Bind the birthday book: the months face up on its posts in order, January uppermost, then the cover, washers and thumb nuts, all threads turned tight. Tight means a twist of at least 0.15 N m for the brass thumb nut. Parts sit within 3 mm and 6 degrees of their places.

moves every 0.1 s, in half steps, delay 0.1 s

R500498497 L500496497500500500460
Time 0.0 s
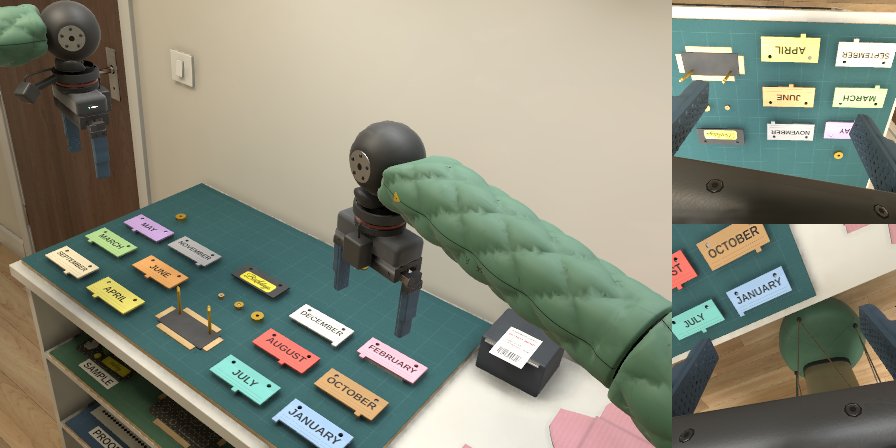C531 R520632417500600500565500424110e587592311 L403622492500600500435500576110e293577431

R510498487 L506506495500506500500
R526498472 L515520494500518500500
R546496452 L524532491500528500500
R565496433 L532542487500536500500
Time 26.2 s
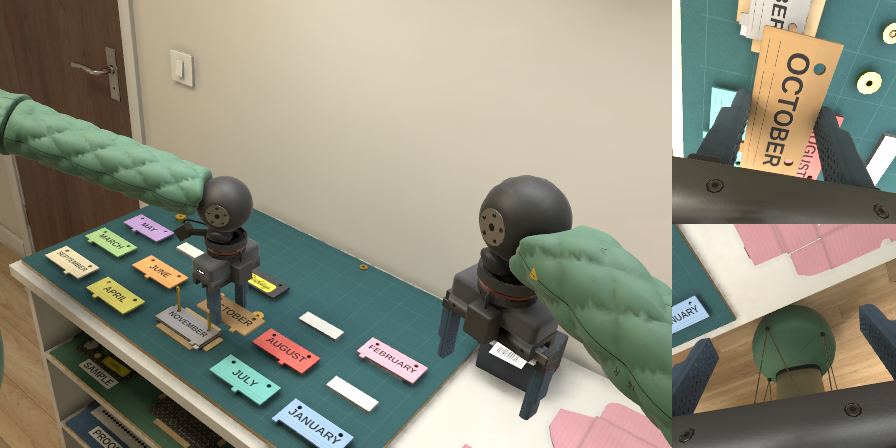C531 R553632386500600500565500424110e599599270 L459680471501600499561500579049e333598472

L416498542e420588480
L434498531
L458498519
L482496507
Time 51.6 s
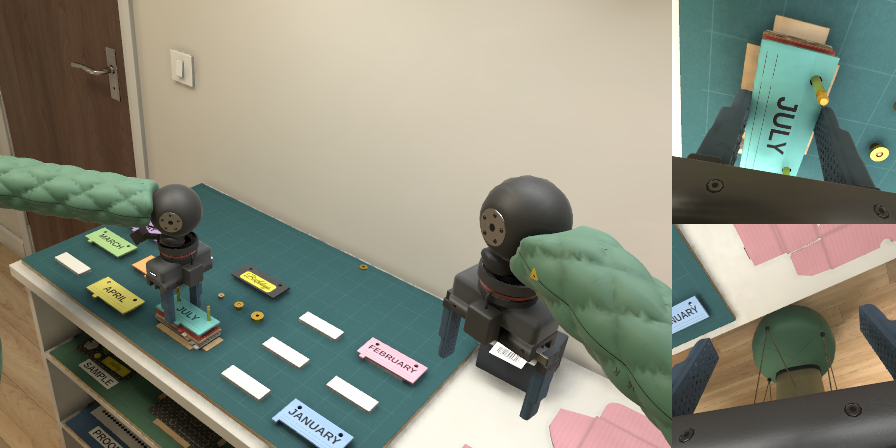C531 R553632386500600500565500424110e599599270 L441692481500600500561500579049e317618467

hold
hold
L497498498500500500521
hold
hold
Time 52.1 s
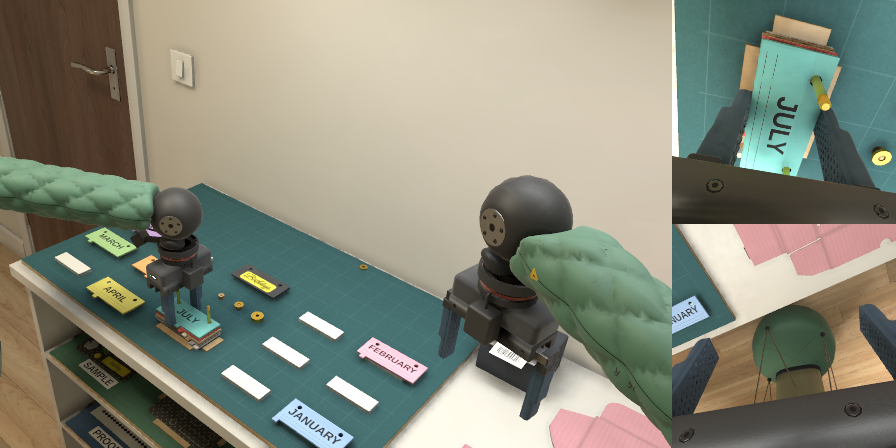C531 R553632385500600500565500424110e599599270 L441693481500600500561500579057e317619467

L500496497
L500488497
L500476497
L491468516
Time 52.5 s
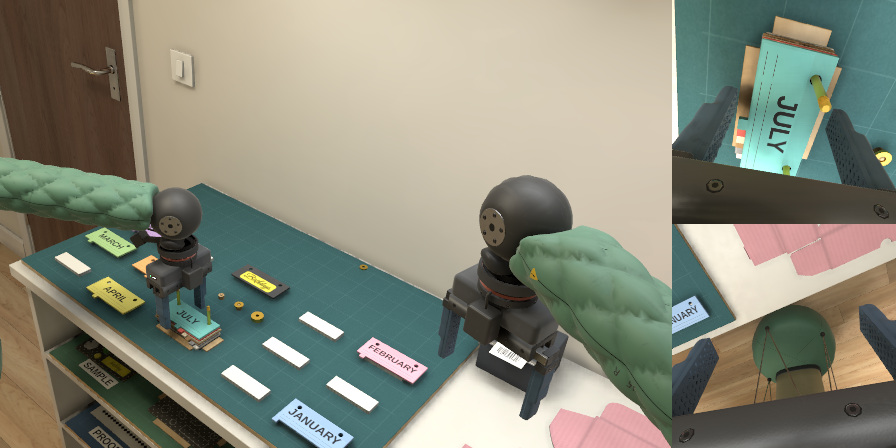C531 R553632386500600500565500424110e599599270 L441692481500600500561500579070e317618467

L478468543
L464480568
L459492579
L454500585
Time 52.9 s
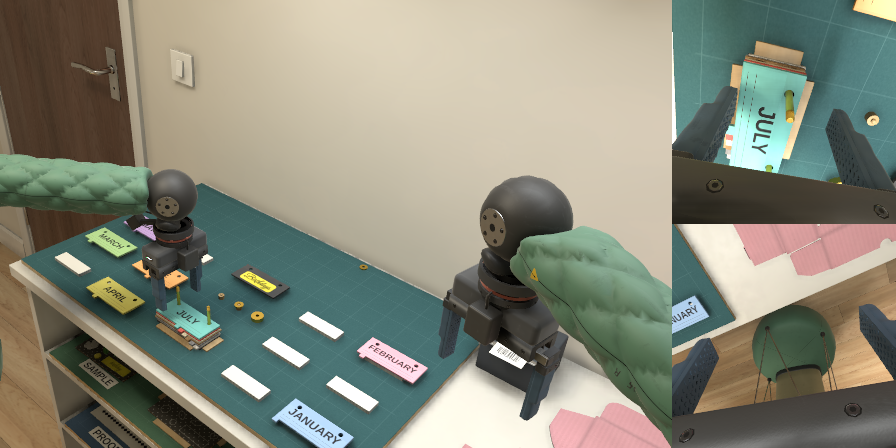C531 R553632386500600500565500424110e599599270 L435687494500600500561500579070e312626465

L457502585
L459502582
L462500574
L469498559
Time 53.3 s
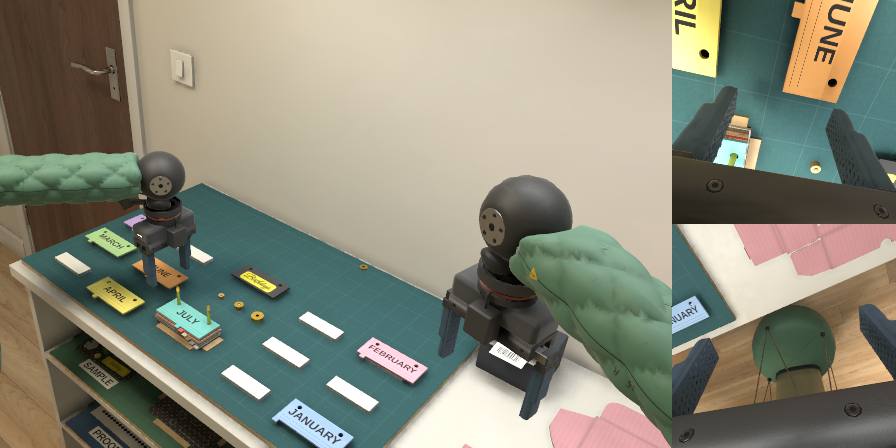C531 R553632386500600500565500424110e599600270 L427689510500600499561500579070e309631463

L480496537
L487496520
hold
hold
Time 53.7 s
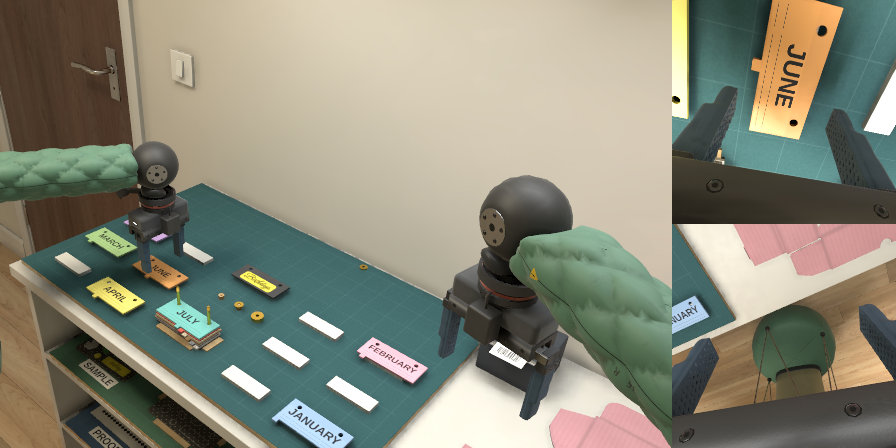C531 R553632386500600500565500424110e599600270 L423689518500600500561500579070e309632463

hold
hold
L500514497
L500532497
